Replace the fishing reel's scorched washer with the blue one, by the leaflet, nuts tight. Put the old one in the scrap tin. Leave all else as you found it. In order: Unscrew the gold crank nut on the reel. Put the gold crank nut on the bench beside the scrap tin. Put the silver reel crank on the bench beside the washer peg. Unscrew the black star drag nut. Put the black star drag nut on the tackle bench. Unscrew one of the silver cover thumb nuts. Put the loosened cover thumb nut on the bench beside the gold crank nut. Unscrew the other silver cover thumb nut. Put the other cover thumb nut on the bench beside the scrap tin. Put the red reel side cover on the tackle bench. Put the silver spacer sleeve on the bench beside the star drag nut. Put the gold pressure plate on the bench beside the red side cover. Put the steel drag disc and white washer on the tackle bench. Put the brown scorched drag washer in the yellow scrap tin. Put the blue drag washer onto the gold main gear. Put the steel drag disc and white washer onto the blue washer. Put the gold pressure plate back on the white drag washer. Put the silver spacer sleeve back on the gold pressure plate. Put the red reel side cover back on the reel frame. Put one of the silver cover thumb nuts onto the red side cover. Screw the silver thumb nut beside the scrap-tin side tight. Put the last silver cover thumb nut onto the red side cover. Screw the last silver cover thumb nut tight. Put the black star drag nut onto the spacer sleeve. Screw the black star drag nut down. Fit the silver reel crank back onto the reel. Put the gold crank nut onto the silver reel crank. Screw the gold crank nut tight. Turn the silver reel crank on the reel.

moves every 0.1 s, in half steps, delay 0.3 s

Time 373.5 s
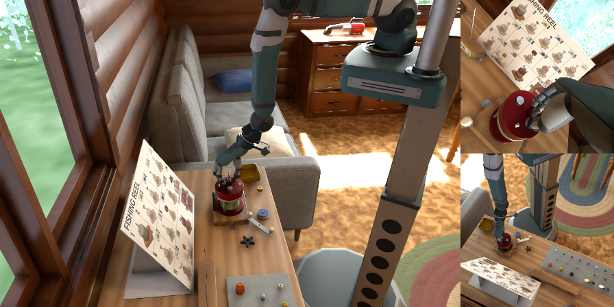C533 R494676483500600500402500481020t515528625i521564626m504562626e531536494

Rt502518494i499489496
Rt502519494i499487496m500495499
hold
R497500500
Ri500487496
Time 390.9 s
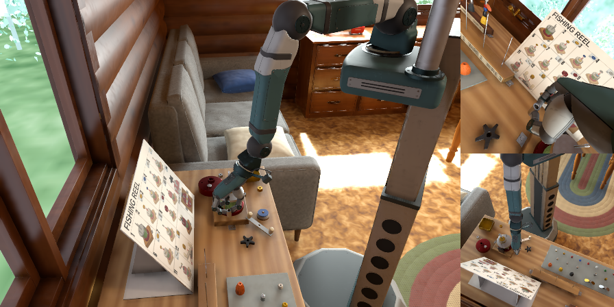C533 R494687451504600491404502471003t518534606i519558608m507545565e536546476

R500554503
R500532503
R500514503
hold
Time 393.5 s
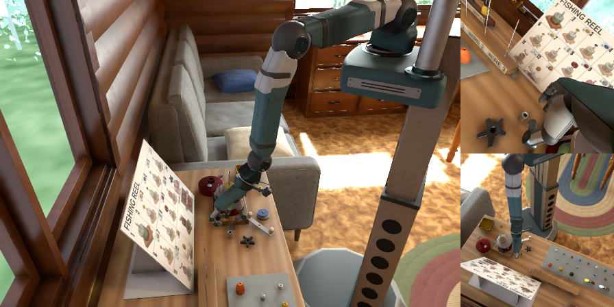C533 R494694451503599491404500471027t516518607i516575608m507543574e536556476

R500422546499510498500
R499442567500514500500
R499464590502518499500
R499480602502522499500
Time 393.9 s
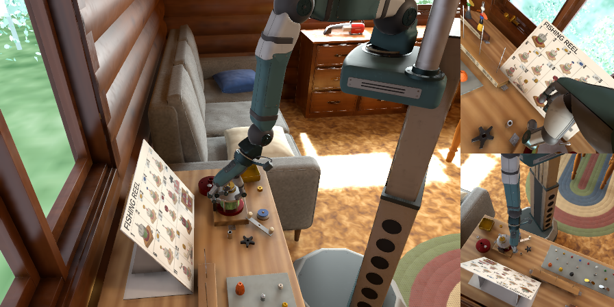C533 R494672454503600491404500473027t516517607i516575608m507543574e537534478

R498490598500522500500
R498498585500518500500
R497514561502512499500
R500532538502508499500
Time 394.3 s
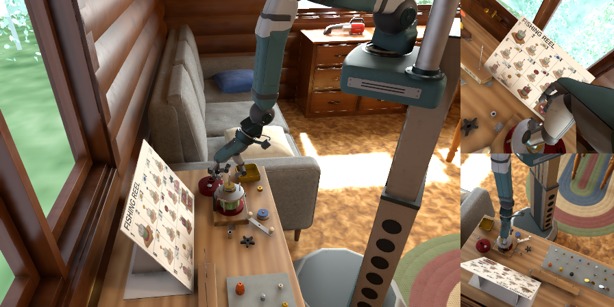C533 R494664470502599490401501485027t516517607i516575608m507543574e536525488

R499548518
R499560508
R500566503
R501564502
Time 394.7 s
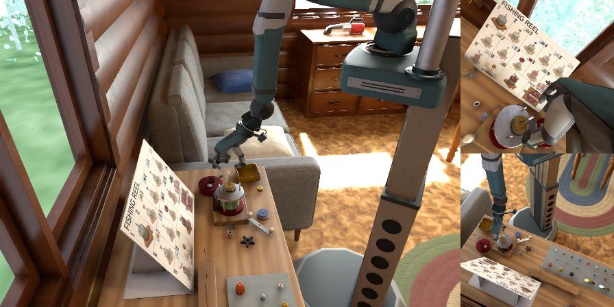C533 R494666483501599490400501495027t516517607i516575608m507543574e533527496

R501552502
R500536503
R498518501
R500506500
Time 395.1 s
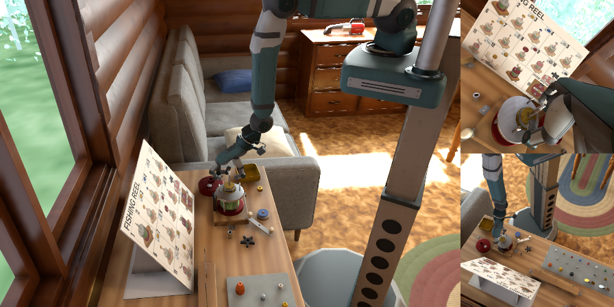C533 R494679484502600490400501496027t516517607i516575608m507543574e531539496

hold
hold
Rt501506500i501494500
Rt501512500i501488500
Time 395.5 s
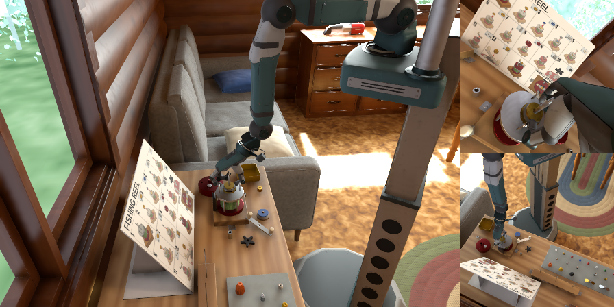C533 R493684484501600490400501496027t516517607i516575608m507543574e530544496

hold
Rt499497500i500495500
Rt500500498i501497498
Rt500506497i501493496m500500497
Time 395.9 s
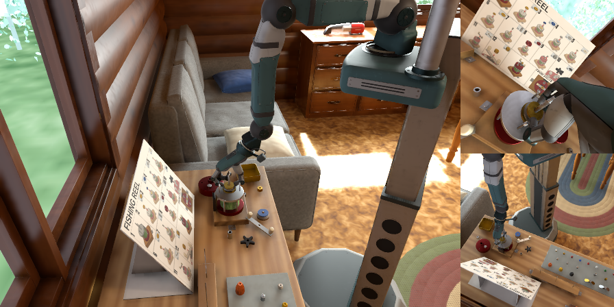C533 R494684484502600490400501496018t517522607i517568608m507543574e530544496

Rt501512496i502491495
Rm500500497
Rt501512496i502488496m500500497
Rm500500497
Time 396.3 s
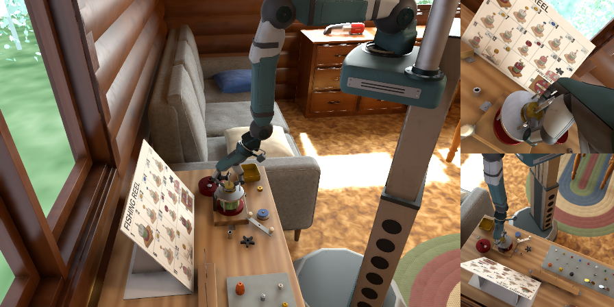C533 R494684484502600490400501496018t516522607i517566607m507543572e530544496

Rm500500497
hold
R497500500i502488495m500500497
R497496500
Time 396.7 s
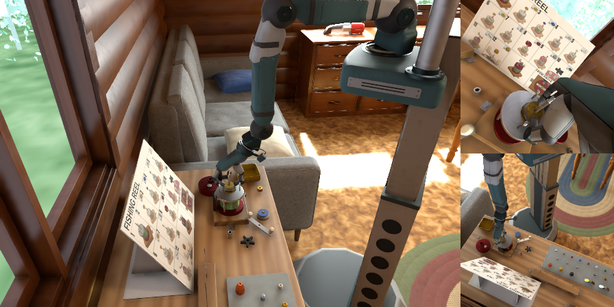C533 R494684484501600490400501496017t516523607i517566608m507543568e530544496

R497490500m500500497
R498482501
R498472501
R498464501t502512494m500501499
R497462500
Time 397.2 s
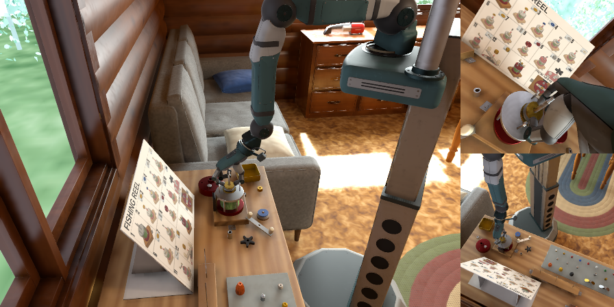C533 R494683484502600490400501496017t516523608i517566608m507544565e530543496

R499462498
R499460498
R499458498
R499454498
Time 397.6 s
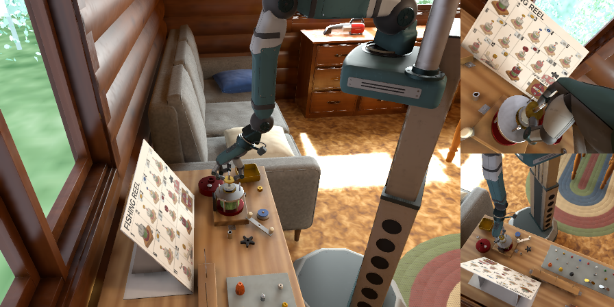C533 R494677484501600490400501496017t517523608i517566607m507544563e531537496

R498450501
R495454509500502500500
R489466521500506500500
R478486543500510500500
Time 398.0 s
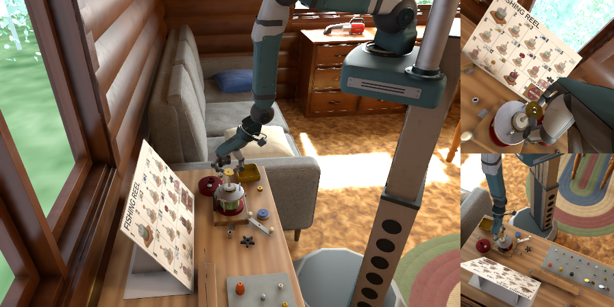C533 R494668484501600490400501496017t517523608i517566607m507544563e533529496

R467502561500514500500t499512494i502490497m500501500
R457514582500520500500
R451520594500522500500
R450528598500520500500
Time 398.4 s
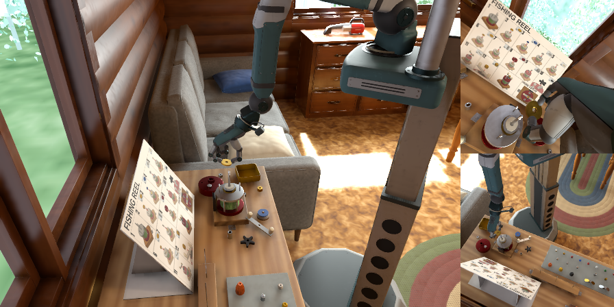C533 R491661488501600490400501499017t518523608i517566607m507544563e534522499

R453542590500518500500
R463560572500514500500
R473580554500510500500
R487598533
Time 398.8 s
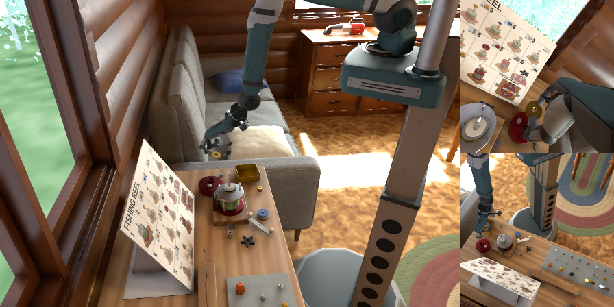C533 R482666506500599490401501514018t517523608i518566608m507545563e531528511

R495606517501502502500
R499602506
R501588502
R503562500
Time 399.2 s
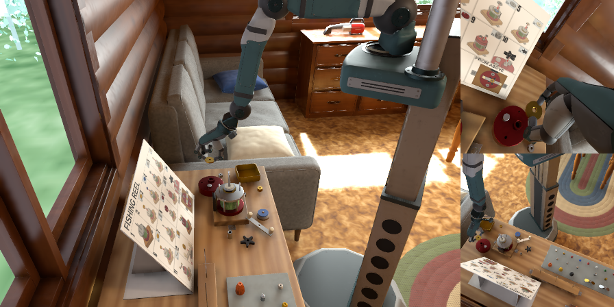C533 R475681517500599490402502521018t517523608i518566608m507545563e529544518

R503538500
R500516500
R500506500
hold
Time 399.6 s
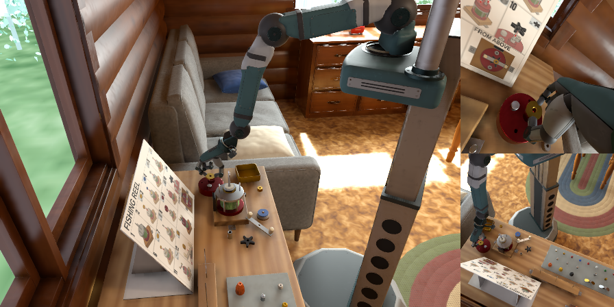C533 R475699517499600490402502522018t517523608i518566608m507545563e530563518

hold
Rt500506497i500494498
Rt500500501i500499500
Rt500498500i500502500
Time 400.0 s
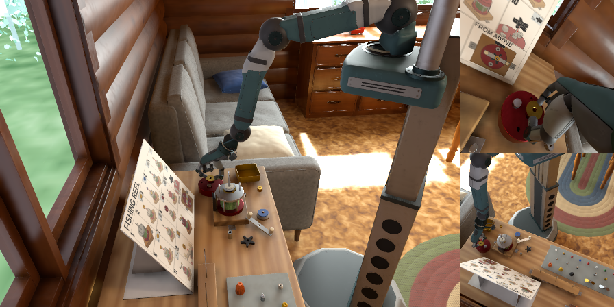C533 R475701518499600490402501522018t517523607i518567608m507545563e530565518

Rt499495501i500503500
Rt498492500i499509499m500499503
Ri499509499m500499506
Rt500499499i499505499m500500506
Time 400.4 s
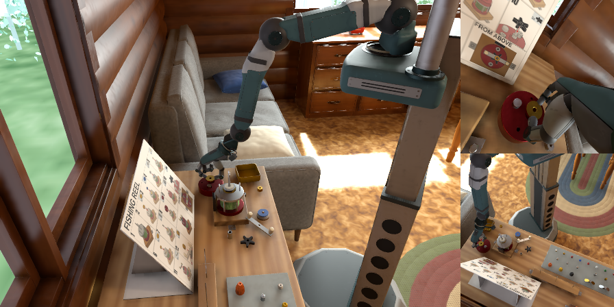C533 R475701518499600490402501522019t517523607i517568609m507545563e530565518

Ri499500500m500500506
Ri500499500m500499505
Ri500499500m500499504
hold
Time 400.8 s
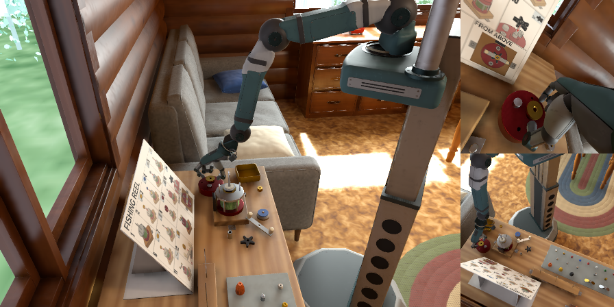C533 R475702518499600490402501522030t515516607i516577608m507544568e531565518

hold
R500478500t500498500i500502500
R500452500
R500424500
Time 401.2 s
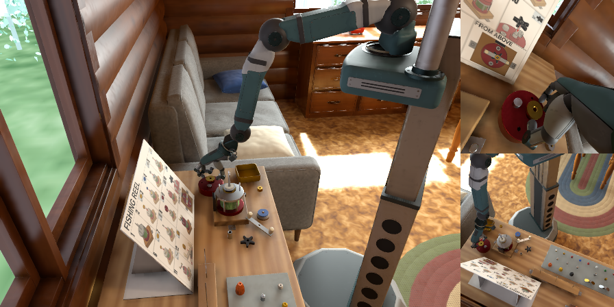C533 R475702518499600490402501521028t516517607i516576608m507544574e531565518

R502408499
R502398496
R506398488499498498500
R513410472499494498500
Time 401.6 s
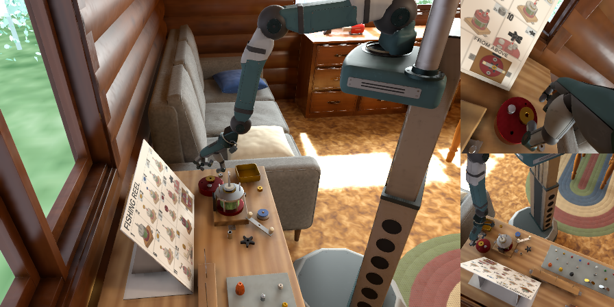C533 R476691518498600490402500522030t516516607i516578608m507544574e529556518

R524424456500492500500
R534444436500486500500
R541460420499484498500
R547478410500480497500
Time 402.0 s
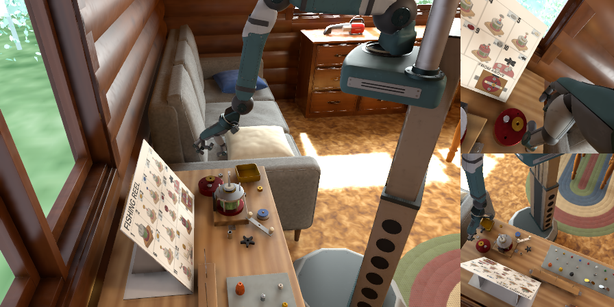C533 R478671514499600490402500519030t516516607i516578608m507544574e530536516

R549488406500480500500
R545496414500480500500
R537500428499484498500
R526514449499488498500
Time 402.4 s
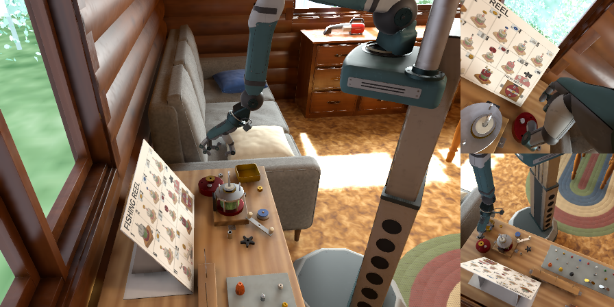C533 R486663498500600490400501507030t516516607i516578608m507544574e532525507

R515532468
R508552484500496500500
R502566493
R500572497
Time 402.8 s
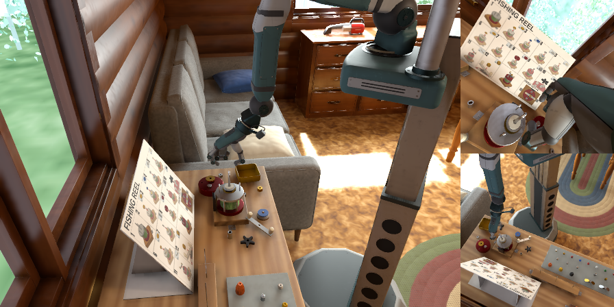C533 R493665485501600490400501497030t516516607i516578608m507544574e533525498

R500570500
R501556502
R501540502
R500522500
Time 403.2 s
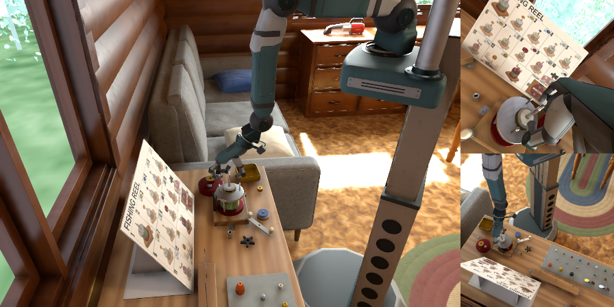C533 R494678484502600490400501495030t516516607i516578608m507544574e531537496

hold
hold
hold
Rt501512499i501488500
